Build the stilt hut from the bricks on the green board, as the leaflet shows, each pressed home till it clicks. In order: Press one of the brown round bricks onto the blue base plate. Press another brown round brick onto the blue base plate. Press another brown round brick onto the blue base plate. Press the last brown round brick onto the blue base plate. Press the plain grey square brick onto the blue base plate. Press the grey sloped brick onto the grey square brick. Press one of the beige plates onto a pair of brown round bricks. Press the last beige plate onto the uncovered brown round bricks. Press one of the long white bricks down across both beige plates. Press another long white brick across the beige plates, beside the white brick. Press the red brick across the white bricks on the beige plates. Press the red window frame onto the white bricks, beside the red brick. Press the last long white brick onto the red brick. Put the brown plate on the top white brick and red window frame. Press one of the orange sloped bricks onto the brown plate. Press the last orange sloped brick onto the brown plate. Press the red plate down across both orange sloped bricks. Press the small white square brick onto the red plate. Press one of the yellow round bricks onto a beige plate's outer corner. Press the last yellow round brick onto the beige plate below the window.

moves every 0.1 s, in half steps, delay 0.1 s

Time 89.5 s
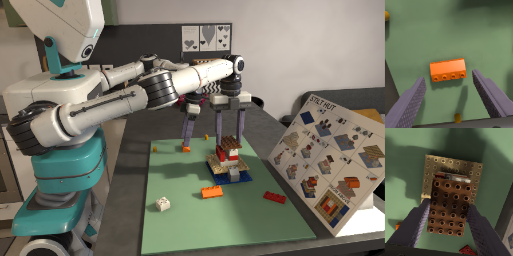C522 R531601462500600499598501520063e480539407 L491620508479598497514500401079e451545561

R500526509
R499514503
R500506500
hold
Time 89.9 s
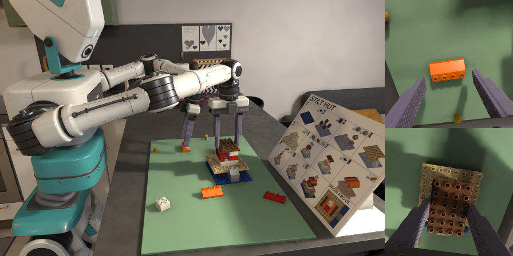C522 R530605465500600499598500520063e480542410 L491620508479598497514500401079e451545561

hold
R499502498500502500500
R498502496
R498504496
R499508498
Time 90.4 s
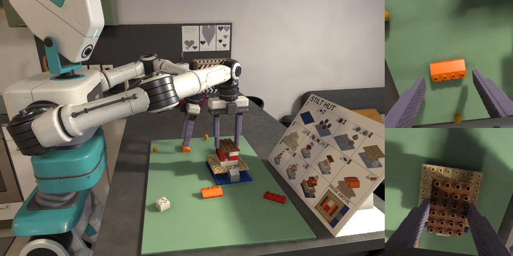C522 R530605464500600500598500520063e480542409 L491620508479598497514500401079e451545562

R499516498
R499524498
R499534498
R499540498
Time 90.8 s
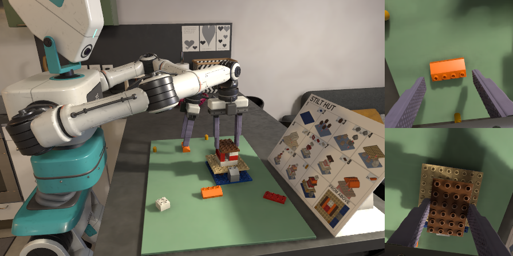C522 R530606464501600500598499520063e480542408 L491620508479598497514500401079e451545562

R499542498
R499534498
R499520498
R499506498
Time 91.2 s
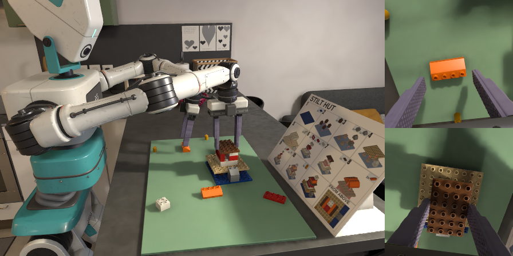C522 R530606464502600500598498520063e480542408 L490620508480598497514500401079e451545562

R499502498
hold
R499502498
hold
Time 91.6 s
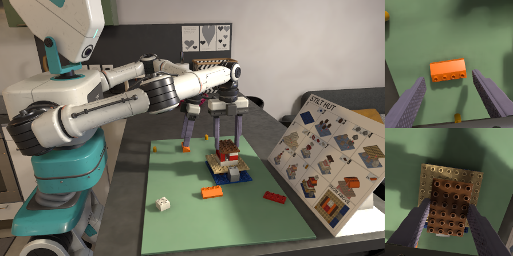C522 R530606464501600500598499520063e480542408 L491620508479598497514500401079e451545562

R499502498499500503513
hold
hold
hold
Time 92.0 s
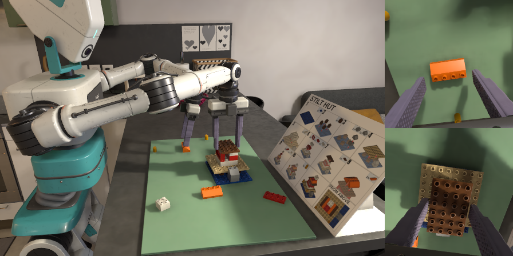C522 R530606464500600500598500520075e480542408 L491620508479598497514500401079e451545562

R498496501
R498482501
R498464496
R490450472
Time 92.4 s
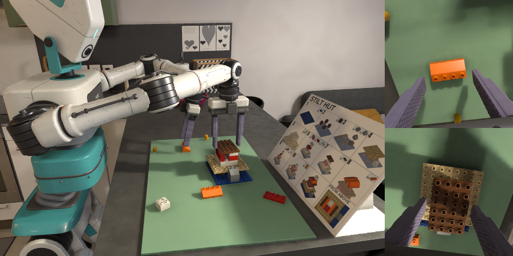C522 R530604464500600500598500520076e480542408 L491620508479598497514500401079e451545561

R478450442500500500504
R467478412500498500500
R460514395
R459544393e484502371
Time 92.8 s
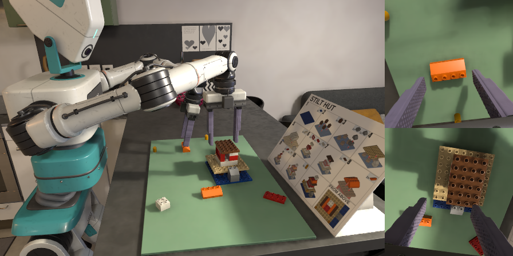C522 R525597450501600500598499521076e479536394 L491620508479598497514500401079e451545562

R461562399501498502500
R466576414
R472582432
R483572457
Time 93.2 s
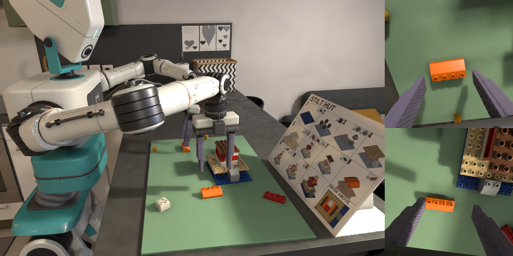C522 R516611430501600500598499521080e475539369 L491620508479598497514500401079e451545562

R492554482
R498530495
hold
hold
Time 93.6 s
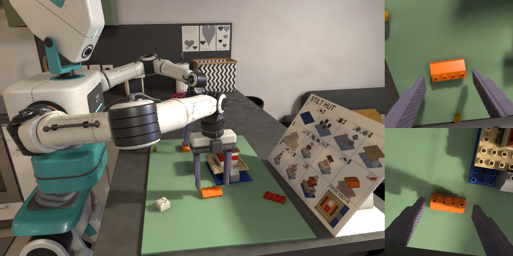C522 R515621426500600500598500521080e474544363 L491620508479598497514500401079e451545562

hold
R496512502500498500500
R495526502
R496530502
R501526502500500500460
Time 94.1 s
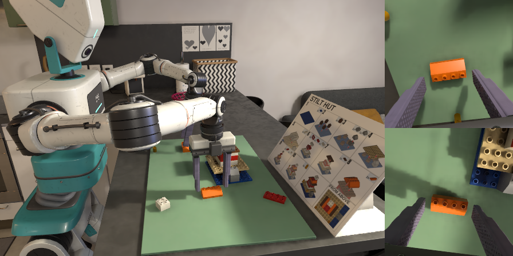C522 R514623426500600500598500522080e474546363 L491620508479598497514500401079e451545562

R500516500500500500460
R500506500500500500460
hold
R500500500500500500460
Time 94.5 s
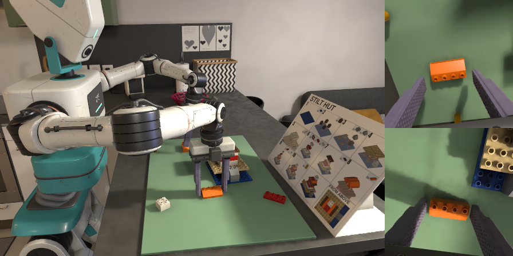C522 R514627426500600500598500522063e475547363 L491620508479598497514500401079e451545562

R500500500500500500490
R500496500500500500490
R501482502500500500490
R502460505
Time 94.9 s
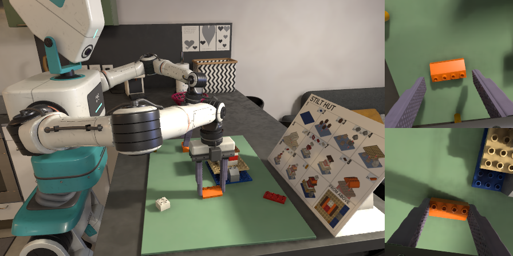C522 R514626426500600500597500522062e475547363 L491620508479598497514500401079e451545562

R509434520
R520414539
R527408560e512456567
R534412577500502500500
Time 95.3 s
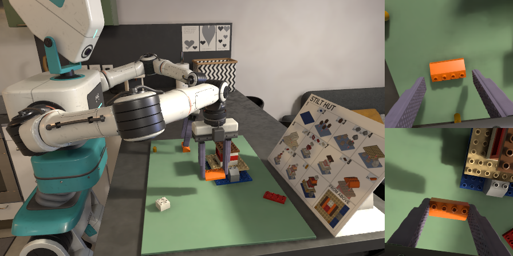C522 R517611432500600500598500522062e476542367 L491620508479598497514500401079e451545561

R540420589
R545436596499502498500
R545468596499502498500
R541500587
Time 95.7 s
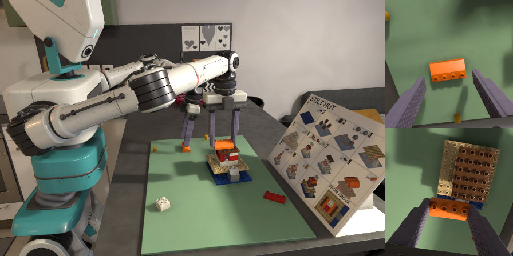C522 R526595452499600500598501521062e479535390 L491620508479598497514500401079e451545561

R526528554
R513540520
R507534501
R504518498
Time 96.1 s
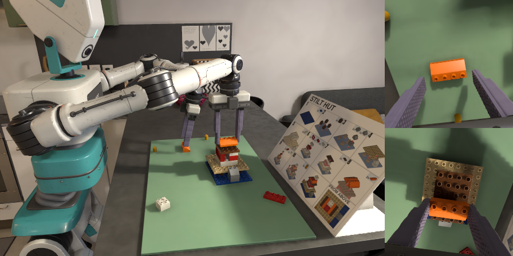C522 R530601461500600499598500521062e480539407 L491620508479598497514500401079e451545561

hold
hold
R500502500
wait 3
R497502499
R500502500
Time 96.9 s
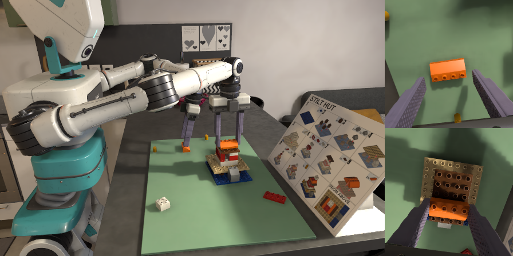C522 R531602461500600500598500520062e480540406 L491620508479598497514500401079e451545562

R502502499501500502500
R500504500
R500508500
R500516500
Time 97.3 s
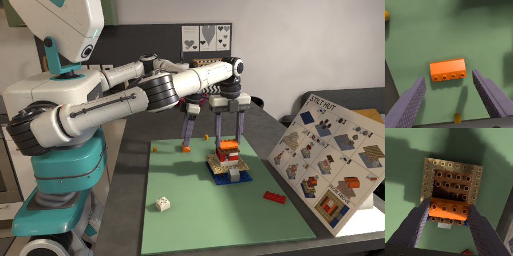C522 R531602461500600500598500520062e480541406 L491620508479598497514500401079e451545562

R500524500
R500532500
R500540500
hold
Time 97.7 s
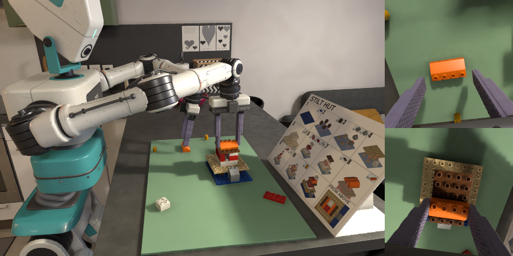C522 R531603461501600500598499520062e480541406 L491620508479598497514500401079e451545562

R500532500
R500518500
R500504500
R500502500
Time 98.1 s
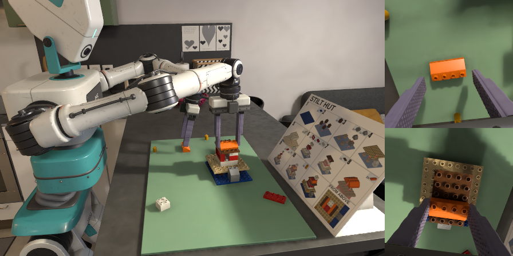C522 R531603461500600500598500520062e480541406 L491620508479598497514500401079e451545562

R500500500
hold
hold
R500500500500500500514 L500514500
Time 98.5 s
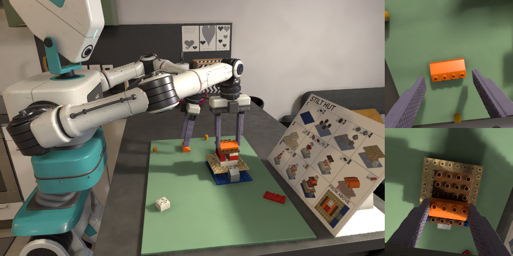C522 R531603461500600500598500520062e480541406 L491620508479598497514500401079e451545562

L500528500500498500500
R500500500 L500534500
L501530502499500498460e501508502
L499518503499500498460e497500503
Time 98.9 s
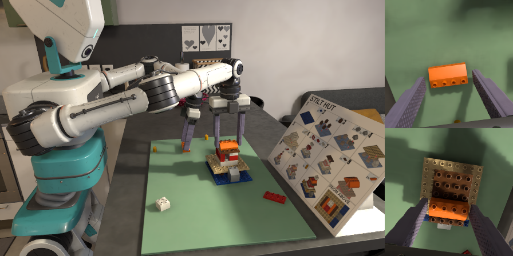C522 R531603461500600500598500520076e480541406 L491625508479598497515500401079e452548562

L500504500500500500460
hold
L500500500500500500460
L500502500500500500490
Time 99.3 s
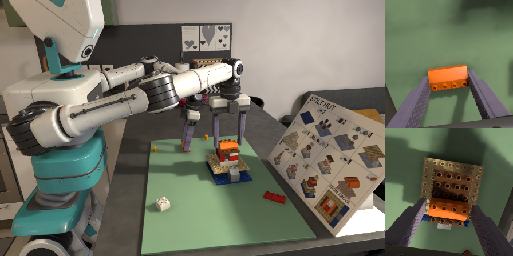C522 R531603461500600500598500520076e480541406 L491627508480598497514500401062e452548562

R500498500 L500498500500498500490
R500484500 L502484499500494500490
R503468497500504500500 L505468496500486500500
R515458480507516501500 L517448479500468500500
R533460461514528502500 L535434460500448500500
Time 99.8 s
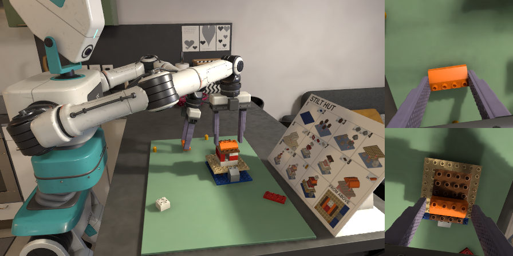C522 R531599461500600500598500519076e480540406 L491623508480598496520500402062e451546562

R552486435521536502500 L552430444500436500500
R563520421522538501503 L563430435500430500500
R568542417520538500500 L570434427500426500500e526464436
R569550419519536498500 L574438425499426498500
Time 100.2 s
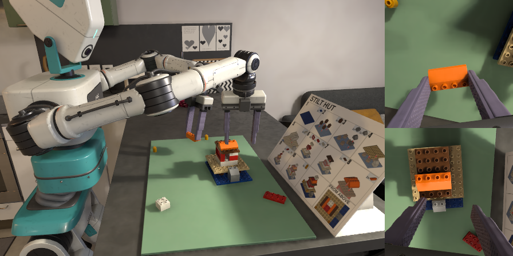C522 R541596448501599514600500495076e481541395 L501608496483598487561500421062e455540553

R568554421518536496500 L572446426499426498500
R565558425517534494500 L572454426499426498500
R561562431516534493500 L572464431501426497500
R554562439515532493500 L566476438501426497500
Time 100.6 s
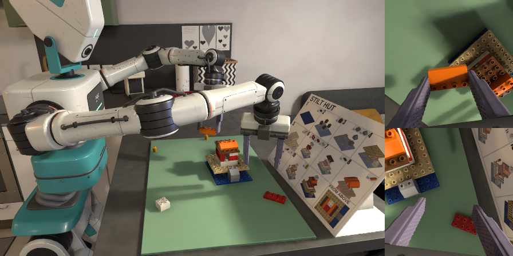C522 R555608431508596526595501468079e482549382 L517596480492598481594500465062e461534536

R536552458510526493500 L552500450499432498500
R521540478508518494500 L539524465499442498500
R510522493 L521538484499464498500
R504508498502502499500 L506540495
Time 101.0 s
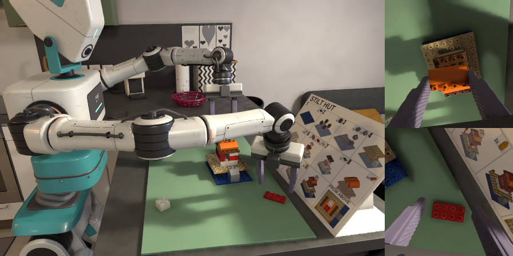C522 R564620421518593532587500450079e480556374 L528596469503598480599500515062e463535523

L501530502
L499516503
hold
L500504500
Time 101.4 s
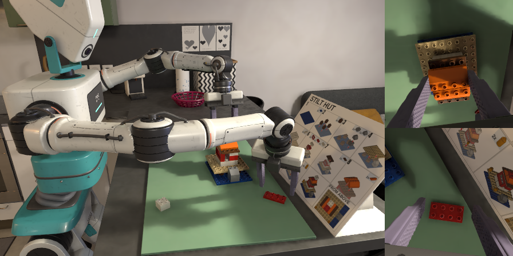C522 R564621421519593533586500449079e480557374 L529602468505598480598499520062e464537524

hold
hold
L501504497501500502500
L502504495
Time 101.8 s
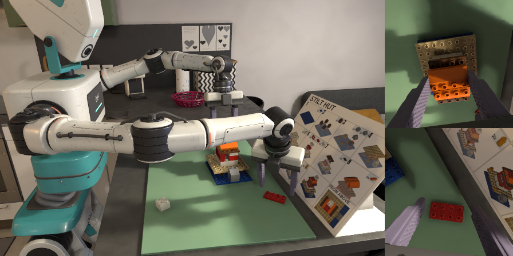C522 R564621421519593533586500449079e480557374 L529602468505598480598500520062e464537524

L502504495
L502504495
L501506497
L501508497
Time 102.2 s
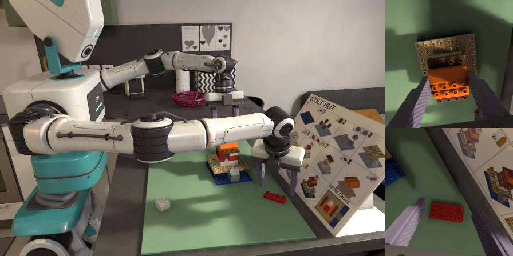C522 R564621421519593533586500449079e480557374 L530602467504598480598500520062e464537522

L501516497
L500526496
L500534496
L500540496e501508497
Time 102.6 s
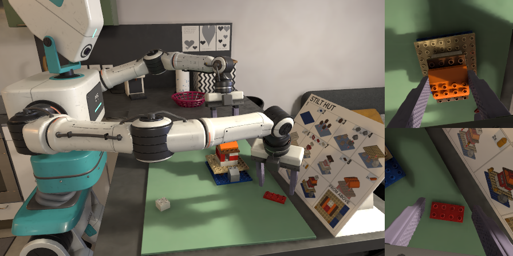C522 R564620421519593533586500449079e480557374 L530602467505598479598500521062e465538523

L500542496
L500536496
L501520497
L501506497
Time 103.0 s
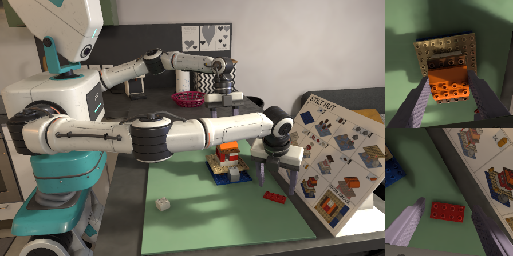C522 R564620421519593533586500449079e480557374 L530603467505598479598499521062e464537523

L499502498
hold
hold
R498514501e499498498 L499502498500500500514
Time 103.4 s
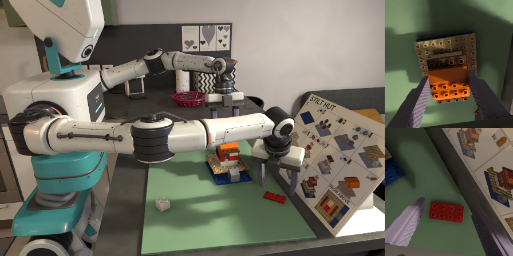C522 R564621421519593533586500449079e480557374 L530602467505598480598500521062e464537523

R496528502
R498532501497502499500
R499528498497502499460
R500518500500500500460
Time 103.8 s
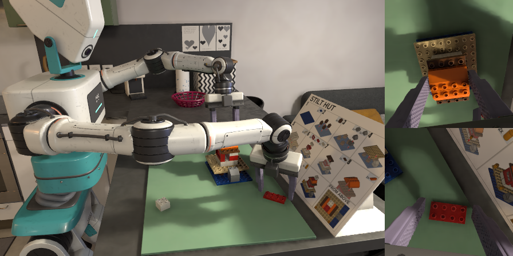C522 R563626421520593532586499449079e480558373 L530603467505598479598500521076e464537523

R502506499500500500460
R500498500500500500460
R500498500500500500490
R500500500500500500490
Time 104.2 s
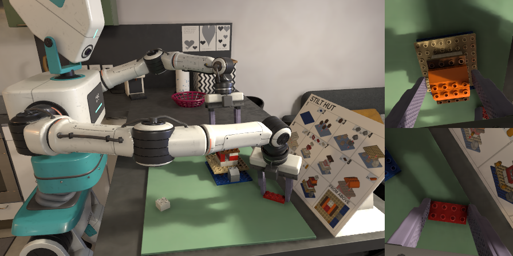C522 R563627421519593532586500449062e480559373 L530603467504598479598500521076e464537523

R500498500500500500490 L502498499
R497484503500496500500 L500484500
R493464510500492500500 L500470504501504502500
R478442529500482500500 L495464522503522501500
R461428550500472500500 L485470546507542501500
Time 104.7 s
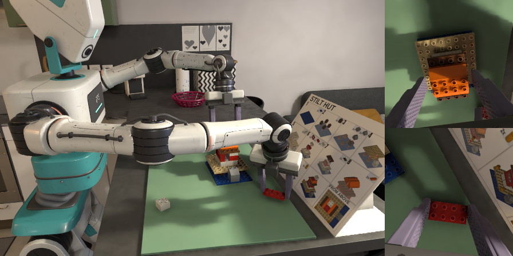C522 R563623422519593532587499451062e480557373 L530599467504598480598500520076e464536522

R449420567500468500500 L479490581509554500500
R442420576501468502500 L474510604509562500460
R438424582501466502500 L472526613508562499460
R437428585501466502500 L472534613510560498460e477504580
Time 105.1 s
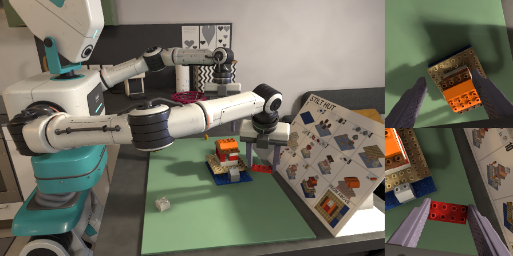C522 R553607435511593536596499472062e480549375 L526597483497599485598500482076e463535530

R434434587500464500500 L472538613510560498500e473504576
R432446587500462500500 L474540613509558496470
R434470587501460502500 L476544609506558495500
R441498579501462502500 L477548605506558495500
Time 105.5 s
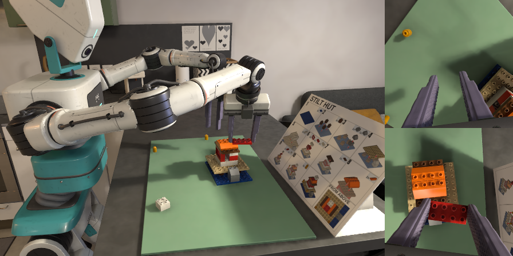C522 R539593454501593537600499499062e480543383 L520605508496600494580500441036e457537548

R461524550500472500500 L478554598506556495500
R483536521500486500500 L483554584506554495500
R497530503 L488546556505544496500
R501516497 L494536527503530497500
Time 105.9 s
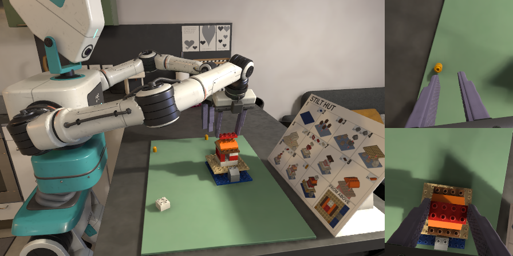C522 R530596466493593536598500520062e482544390 L516616529499600499549500413032e450542563

R501506497500500500500 L498520510501514497500
L499506503502504499500
hold
hold
